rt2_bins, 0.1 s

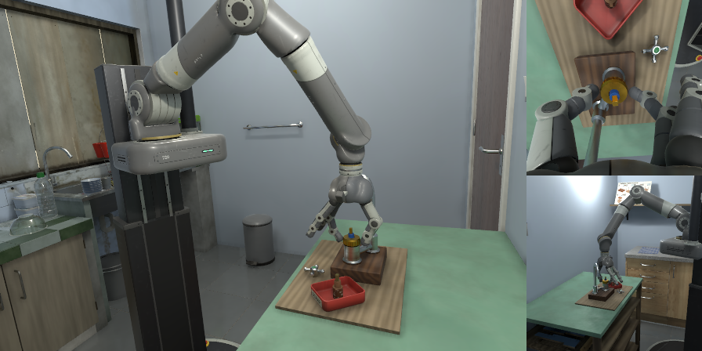R 467 340 117, -1 0 -100, -96 -29 1, 50, tips 0 -38 176, 30 110 169, 0 35 178, -30 110 169. Base. Camera 980 -363 473, -77 61 -20, 63 77 -8

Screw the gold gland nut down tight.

0 128 127 127 128 128 168 172 128 128 128 128 128 128 128 128 128 128 133 123 128 128 128
